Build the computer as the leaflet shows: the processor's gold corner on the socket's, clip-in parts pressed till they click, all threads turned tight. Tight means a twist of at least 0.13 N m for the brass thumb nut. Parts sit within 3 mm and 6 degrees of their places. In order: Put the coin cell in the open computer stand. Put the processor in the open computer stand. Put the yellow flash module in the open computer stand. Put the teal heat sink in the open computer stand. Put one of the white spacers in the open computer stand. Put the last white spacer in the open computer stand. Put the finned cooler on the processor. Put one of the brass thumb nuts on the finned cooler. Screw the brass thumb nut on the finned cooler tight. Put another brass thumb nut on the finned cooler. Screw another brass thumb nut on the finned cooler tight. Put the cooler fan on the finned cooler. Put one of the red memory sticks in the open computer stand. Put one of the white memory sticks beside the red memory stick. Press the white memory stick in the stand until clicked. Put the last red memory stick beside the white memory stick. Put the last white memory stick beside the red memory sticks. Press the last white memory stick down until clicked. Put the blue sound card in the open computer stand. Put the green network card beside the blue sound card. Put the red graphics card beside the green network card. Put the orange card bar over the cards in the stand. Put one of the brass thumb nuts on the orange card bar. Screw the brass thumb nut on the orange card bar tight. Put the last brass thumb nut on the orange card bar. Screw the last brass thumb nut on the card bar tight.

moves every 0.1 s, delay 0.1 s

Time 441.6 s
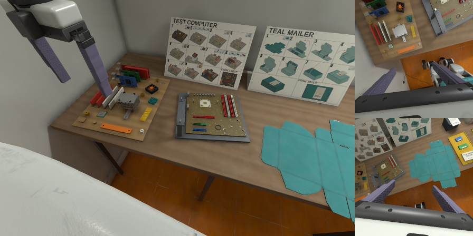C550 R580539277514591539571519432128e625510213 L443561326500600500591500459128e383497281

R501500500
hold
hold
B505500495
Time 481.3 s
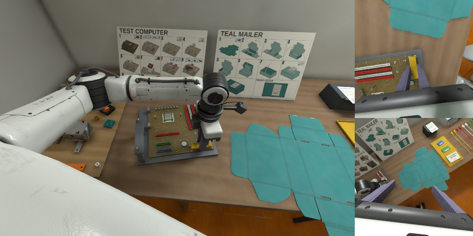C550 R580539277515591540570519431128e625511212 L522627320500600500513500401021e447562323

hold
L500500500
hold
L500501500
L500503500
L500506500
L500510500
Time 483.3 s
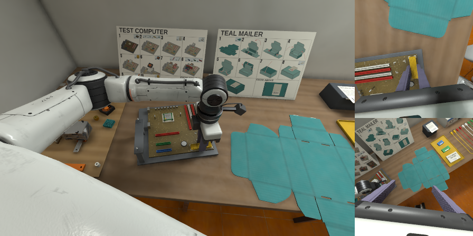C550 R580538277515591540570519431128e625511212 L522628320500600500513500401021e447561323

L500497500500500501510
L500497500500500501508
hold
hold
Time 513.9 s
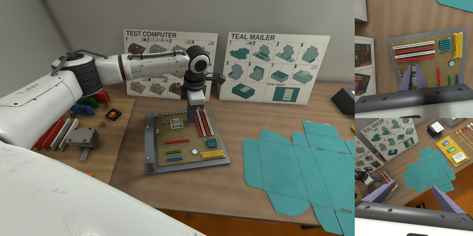C550 R580538277515591540570519431128e625511212 L514624349500600500513500401013e443553325

hold
L500504500
L500507500
L500509500
L500509500
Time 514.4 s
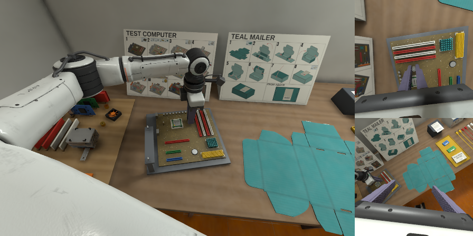C550 R580538277515591540570519431128e625511212 L514627349500600499513499401013e443554325

hold
L500502500
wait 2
L500502500500501500510
L500502500500501500508
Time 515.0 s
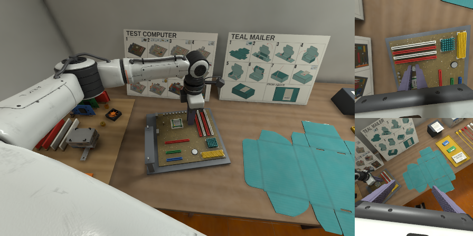C550 R580538277515591540570519431128e625511212 L514628349500600500513500401013e443554325

L500502500500500500500
hold
L500491500
L500475500
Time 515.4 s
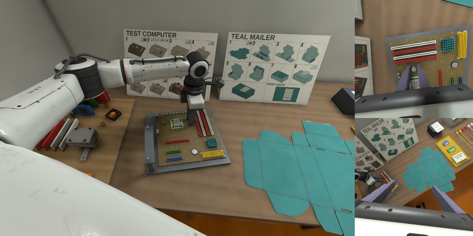C550 R580538277515591540570519431128e625511212 L514628349500600500512500401021e443555325

L499461501
L498451501
L493451501500499500500
L484458502e485480502
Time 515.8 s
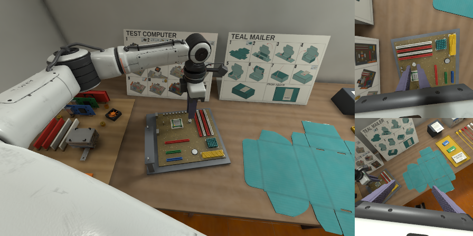C550 R580538277515591540570519431128e625511212 L513610350500600500513500401021e441546327

L471471504499498500505e474484500
L460483505499496500500
L451492507499495500500
L445497508500495501500
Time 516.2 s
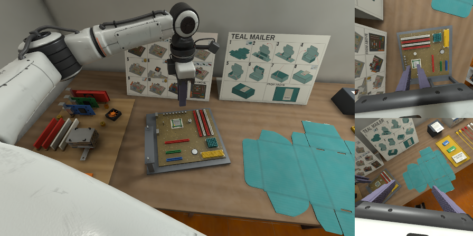C550 R580538277515591540570519431128e625511212 L499599352501600500517500401021e426542325

L443500507500495501500
L443501507499495500500
L442500508499495500500
L442500508500495501500e460494479
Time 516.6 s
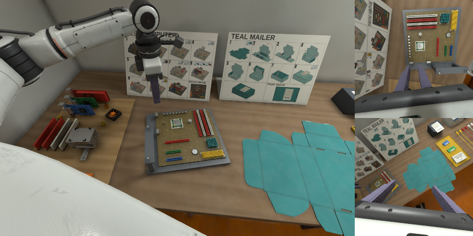C550 R580538277515591540570519431128e625511212 L478599355501600500524499403026e411542321

L442500508500495501500
L443500508500495501500
L443501508500495500500
L443500508500495500500
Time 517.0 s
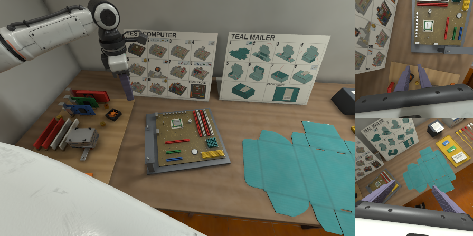C550 R580538277515591540570519431128e625511212 L452599358500600500531500405026e395540311

L442500508500495501500
L442500508500495501500
L442500508500495501500
L442500508500495500500
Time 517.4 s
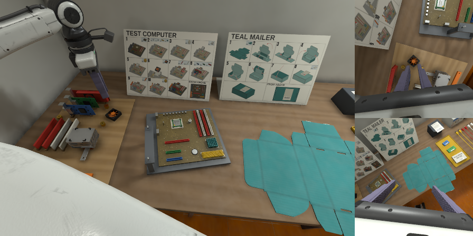C550 R580538277515591540570519431128e625511212 L424598363500600500539499408026e382538299

L443501508500495500500
L443500508500495501500
L443500509500495501500
L442500509500495501500
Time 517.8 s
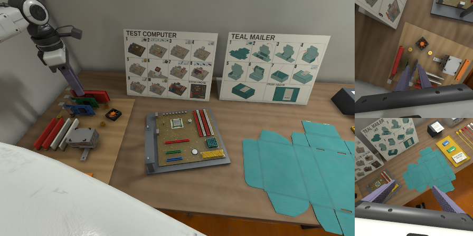C550 R580538277515591540570519431128e625511212 L399599366501600499546499411026e379538294

L445503508501495501500
L451508506501495501500
L460515505500496501500
L472521505500498501500
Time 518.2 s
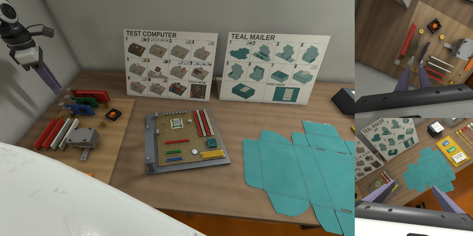C550 R580538277515591540570519431128e625511212 L376601369501600499552499415026e380538295

L483529504501499501500
L491536501e501505502
L496537500e501503503
L499533501e503505504
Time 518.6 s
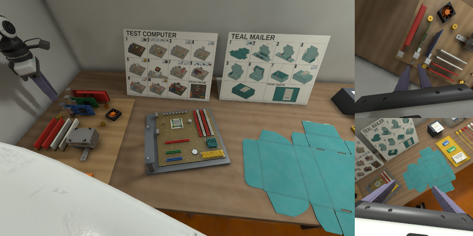C550 R580538277515591540570519431128e625511212 L370613370500600499553499415026e381540297

L500522501
L500510500
L500502500500499500500
hold
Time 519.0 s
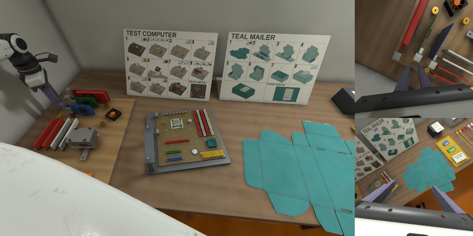C550 R580538277515591540570519431128e625511212 L369622370500600500553500415026e382542298

hold
L500507502
L500515504
L501518503
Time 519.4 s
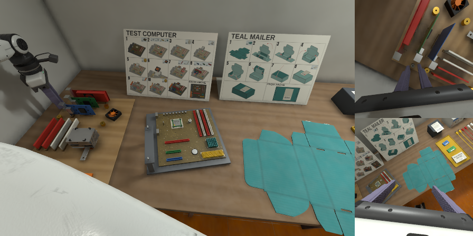C550 R580538277515591540570519431128e625511212 L369624371500600499554499416026e383543300

L501515501
L500508500
L500503500
hold
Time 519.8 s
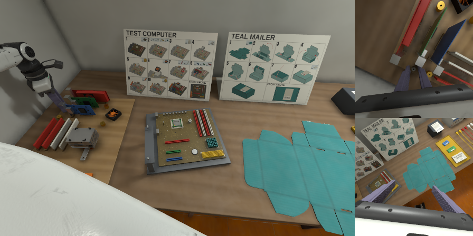C550 R580538277515591540570519431128e625511212 L370630372500600499554500416026e384545300

L500500500500500500496
hold
hold
L500500500500500500496
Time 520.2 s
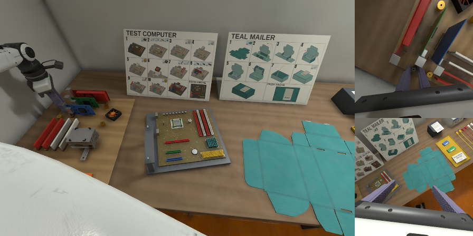C550 R580538277515591540570519431128e625511212 L370630372500600499554500416022e384545300

hold
L500500500500500500496
hold
L500500500500500500496
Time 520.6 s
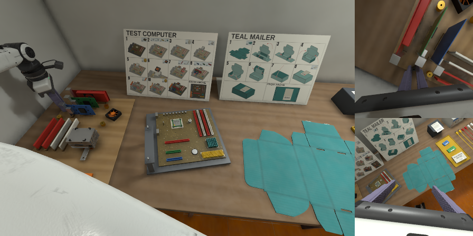C550 R580538277515591540570519431128e625511212 L370630372500600499554500416012e384545300

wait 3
L500500500500500500497
L500498500
L500487500500500500497
L500477500
L500483500
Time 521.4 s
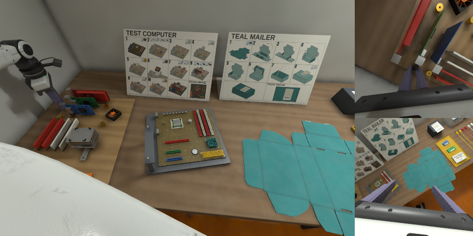C550 R580538277515591540570519431128e625511212 L370625372500600500554500416012e383543299

hold
hold
L500500500
hold
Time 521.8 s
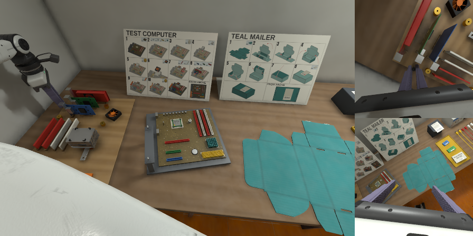C550 R580538277515591540570518431128e625511212 L370623372500600500554500416012e383543299

L500491500
L500476500
L505464499
L512460497
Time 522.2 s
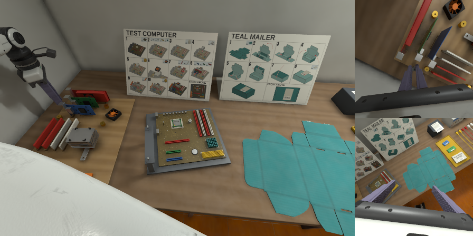C550 R580538277515591540570518431128e625511212 L370614371500600500554500416012e381540298

L522465495
L535476493500499500500
L545487490
L553495488
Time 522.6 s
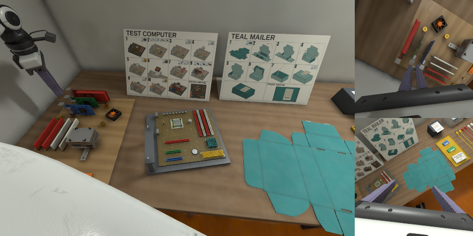C550 R580538277515591540570518431128e625511212 L384603368499600500555501416012e378537293

L558500487500499499500
L559501487
L559500488499499499500
L560500488499498499500
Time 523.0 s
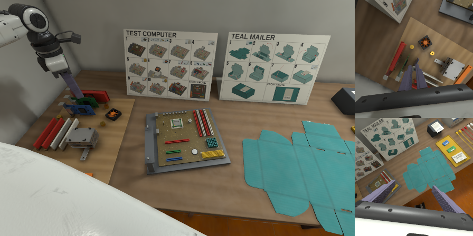C550 R580538277515591540570518431128e625511212 L409602363499600501556501417012e379538294

L560501487e510501515
L559501487e513500517
L558500488500499499500
L558501487
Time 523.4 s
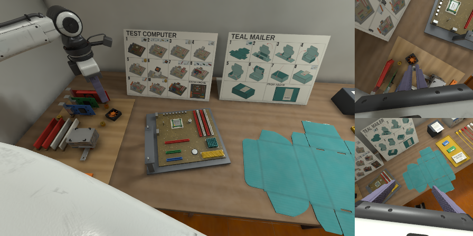C550 R580538277515591540570518431128e625511212 L435603357500600501557501418012e384539301

L559500487499499500500
L559500488499498500500
L559500488
L558500487500499499500
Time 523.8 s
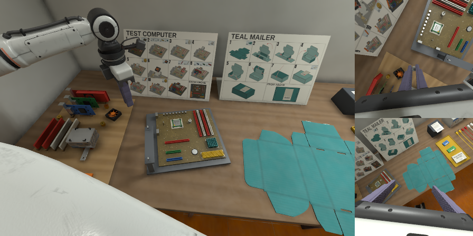C550 R580538277515591540570518431128e625511212 L461603351499600500559500419012e397542313

L555503488e533502521
L549509490500499499500
L538516492
L526524495
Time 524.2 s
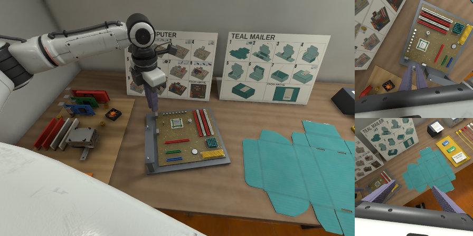C550 R580538277515591540570519431128e625511212 L482606347499600500560500420012e412544321

L515528497
L507529498
L502522499
L500510500
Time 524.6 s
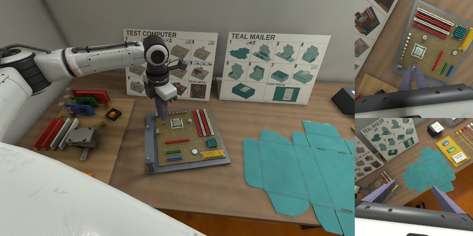C550 R580538277515591540570519431128e625511212 L486618345500600500560500420012e415549321

hold
hold
L501504501500499500500
L501508502
L500510501500499500500
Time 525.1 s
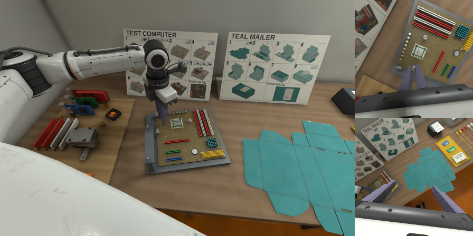C550 R580538277515591540570519431128e625511212 L486619346500600500561500420012e415550321

L500509500
L500508500
L500507500
L500504500
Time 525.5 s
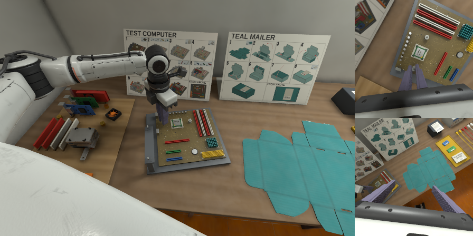C550 R580538277515591540570519431128e625511212 L486623346500600500561500421013e415551321

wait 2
L501503500
L502502500
L501502500
L500502500
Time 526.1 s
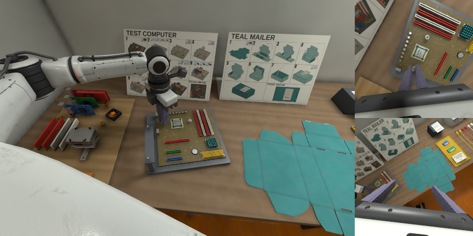C550 R580538277515591540570519431128e625511212 L486623346500600500561500421012e416551321

L499502500
hold
L499502499
L500502498
L500502499
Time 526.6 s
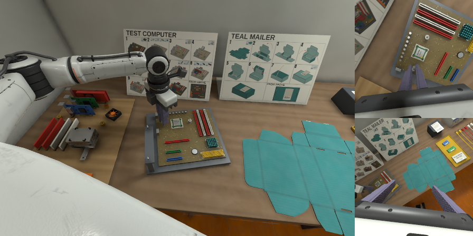C550 R580538277515591540570519431128e625511212 L486623346500600500561500421012e415551321

L500502500
L500502501
L501502502
L500502502
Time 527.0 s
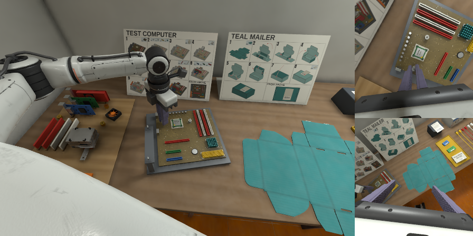C550 R580538277515591540570519431128e625511212 L486623346500600500561500421012e416551321

L499502501
hold
L500502500
L501502499
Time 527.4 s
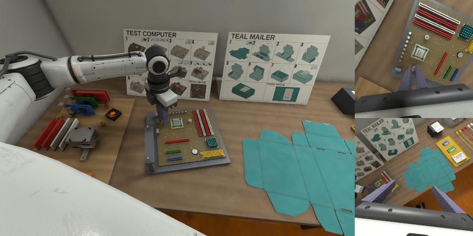C550 R580538277515591540570519431128e625511212 L486623346500600500561500421012e415551321

hold
hold
L500502500
L500503500
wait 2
L500498500
L500492500
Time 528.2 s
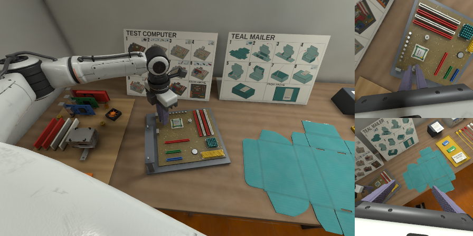C550 R580538277515591540570519431128e625511212 L486623346500600500561500421012e415551321

L500487500
L500487500
L500492500
hold
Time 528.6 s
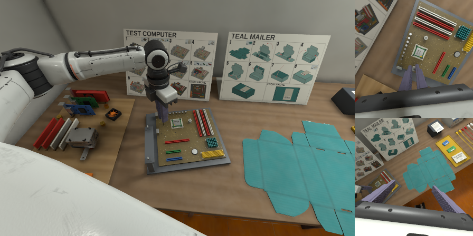C550 R580538277515591540570519431128e625511212 L486618346500600500561500421012e415550321

hold
L500505500
L500509500
L500510500500501500500
L500509500
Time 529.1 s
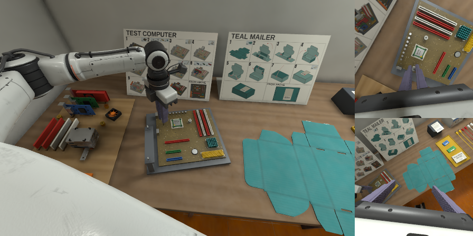C550 R580538277515591540570519431128e625511212 L486620346500600500561500421012e415550321

L500508500
L500507500e500499500
L500505500
hold
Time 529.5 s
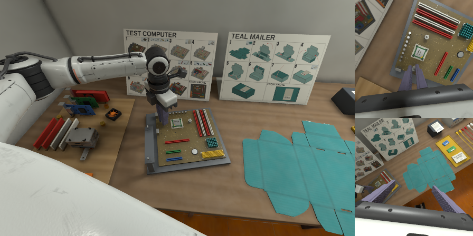C550 R580538277515591540570519431128e625511212 L486623346500600500560500420012e415551321

hold
hold
L500504500
L500508500
L500509500
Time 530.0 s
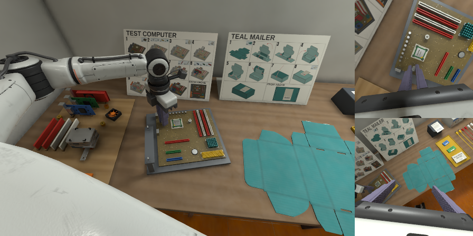C550 R580538277515591540570519431128e625511212 L486625346500600500560500420012e415552321

L500508500
L500505500
L500503500
hold
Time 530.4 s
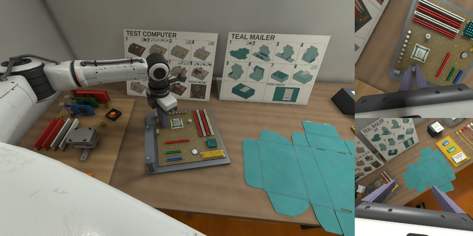C550 R580538277515591540570519431128e625511212 L486627346500600500560500420012e416553321

hold
L500503500500500500508
hold
hold
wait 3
